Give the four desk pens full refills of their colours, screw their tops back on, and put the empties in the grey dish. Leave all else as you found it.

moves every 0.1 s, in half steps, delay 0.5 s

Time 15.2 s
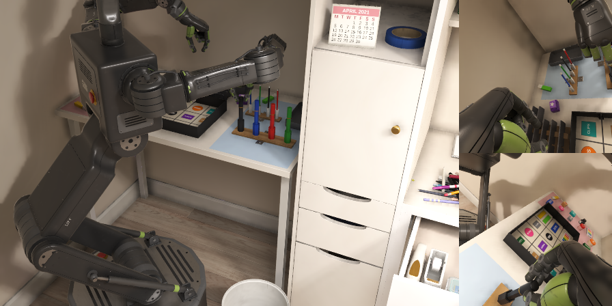C533 R510712671500600500401500517010t515533625i524557626m507559625r490540566l478539560e520651602 L471687719500600500402500483008t515470624i515437625m506456575r490460566l478461559e378656742

R497496494500380498500t496526488m500490495r500500497
R499496492500380498500t494526488r500500497l500500498
R499496492500380500500r500500497l501501498e504482496
R499496492500380500500e520496480
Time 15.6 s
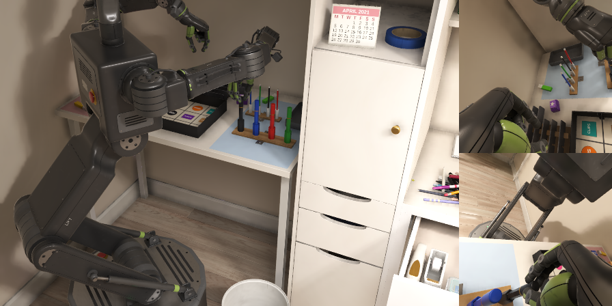C533 R510712671500600500422500438004t520537623i523554624m506557624r490540564l479539557e508655620 L471687719500600500402500483008t515470624i515437625m506456575r490460566l478461559e378656742

R499498492500380500500t493527487i498488495r500501497l500501498e530502466
R499498492500380498500e536502458
R497496494500380498500e533474452
R497498494500382500500t493526487i498489495r499501499l500501499e530448444
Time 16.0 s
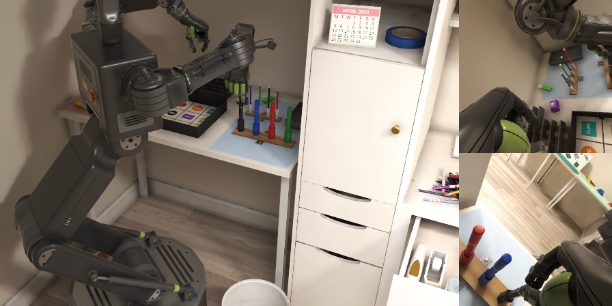C533 R510712671500600500499500400003t521537624i523554624m506556624r490540560l479539554e505649623 L471687719500600500402500483008t515470624i515437625m506456575r490460566l478461559e378656742

R499498492500382502500
R501498492500380502500e543478415
R501498492500380502500t494526488i497490496m500487493r500501499
R501498492502380502500
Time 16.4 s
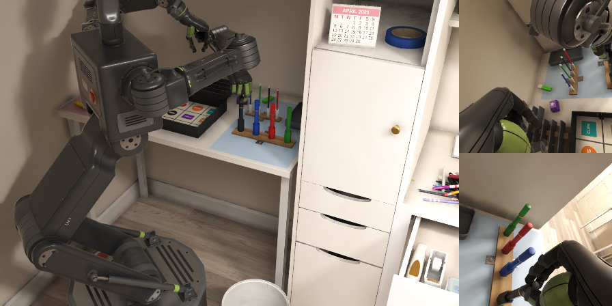C533 R510712671500600500577500436003t520537623i523554624m506557624r491541557l479541552e512648615 L471687719500600500402500483008t515470624i515437625m506456575r490460566l478461559e378656742

R503498492502382502500
R503498492502390500500
R503498494502428500500
hold
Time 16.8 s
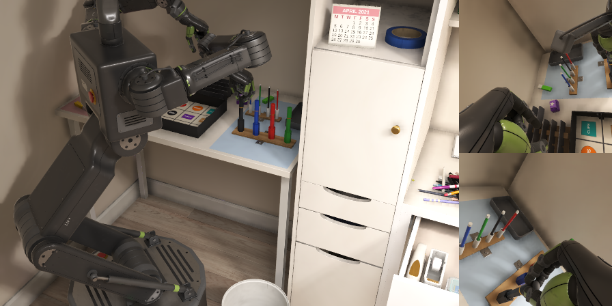C533 R510712671500600499598500518003t517537623i524553624m506558625r490542556l478542551e519641598 L471687719500600500402500483008t515470624i515437625m506456575r490460566l478461559e378656742

Ri499492497
hold
Rt498522491i499494498m499488495
R506498495t499508497i499498499m499495498
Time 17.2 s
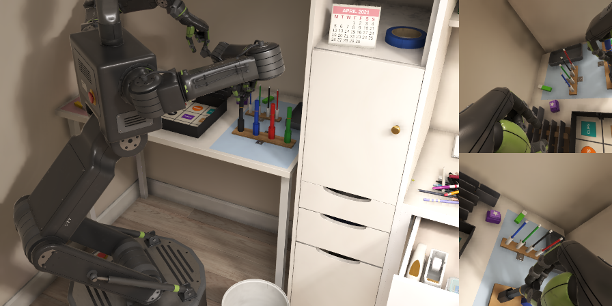C533 R509712671501600500554500584004t515537623i523553624m507559625r490542556l478542551e524642581 L471687719500600500402500483008t515470624i515437625m506456575r490460566l478461559e378656742

R508498497500506502500t500499500i499501500m500501500
R508498497500510502500t500497500i500503500m500503500
R506498495500518500500t499496500i500505500m500505500
R504498496500552500500t498495500i501511500m500506500r500498503l500499503
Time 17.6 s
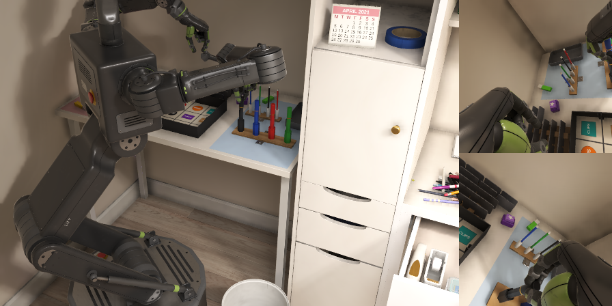C533 R509712671501600500550500587004t514537623i524552624m507559625r490542556l478542551e525642581 L471687719500600500402500483008t515470624i515437625m506456575r490460566l478461559e378656742

R498498498500590500500t499495500i500511500m499503500r500498506
R494498501502612500500t500497500i499508500r500498506l501497504e469496600
R496498498502620498500t500499501i499502501r500500502l501499504
R498498496500622498500r500500502l500499504
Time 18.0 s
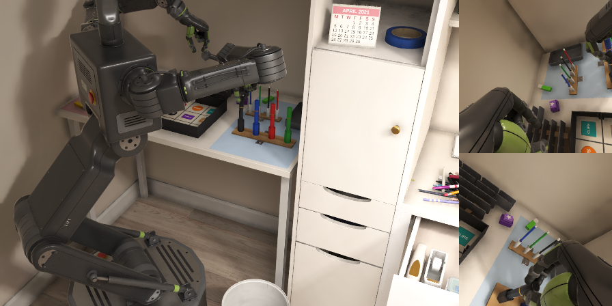C533 R510712671500600500554500584010t516533624i524555624m507561625r490542556l478542551e524642582 L471687719500600500402500483008t515470624i515437625m506456575r490460566l478461559e378656742

R498498496500622500500t500501500r500500502l500500503
R498498496500622500500e460546579
R498498496500622500500r500500502
R497500494498620500500r500500502l500500501e460532559
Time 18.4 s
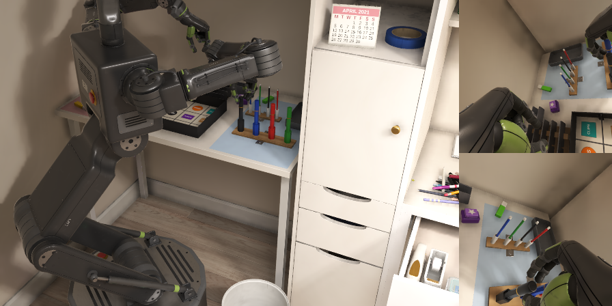C533 R510712671500600500594500533023t515528624i523566625m506565625r490540562l479539555e519642600 L471687719500600500402500483008t515470624i515437625m506456575r490460566l478461559e378656741

R498500496498620500500e457502549
R500498496500620498500e460488541
R500496498502620498500e471496529
R500496498502620500500e486510518
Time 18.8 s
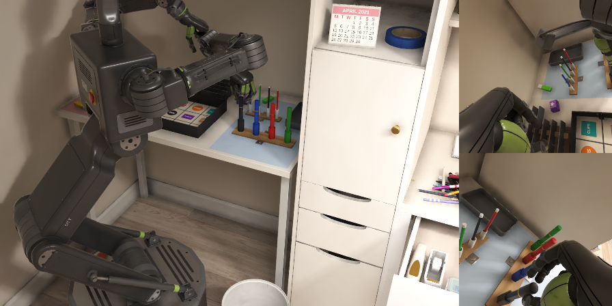C533 R510712671500600500584500446022t515528624i523566625m506565625r490540564l479539559e511650616 L471687719500600500402500483008t515470624i515437625m506456575r490460566l478461559e378656742

R500498498502620500500
R500498496500620500500e529542475
R502498496500620500500
R502500496500620500500
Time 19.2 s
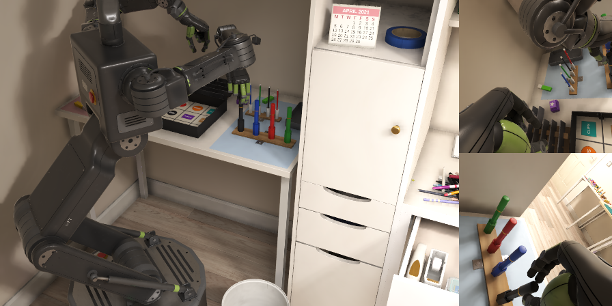C533 R510712671500600499511499401022t515529624i523566625m506565625r490540566l478539560e504650624 L471687719500600500402500483008t515470624i515437625m506456575r490460566l478461559e378656742

R500498496500622500500
R498498496500622500500
R498496496502618500500
R498494496502580502500
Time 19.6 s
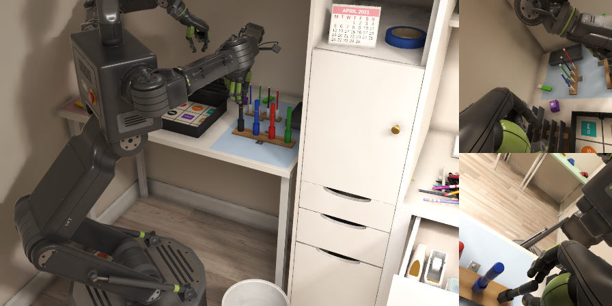C533 R510712671500600500429500429022t515529624i523566625m506565625r490540566l478539560e509656619 L471687719500600500402500483008t515470624i515437625m506456575r490460566l478461559e378656742

R498496496502532502500
R496498500502506500500
hold
Rt500503500i501496500m500498501
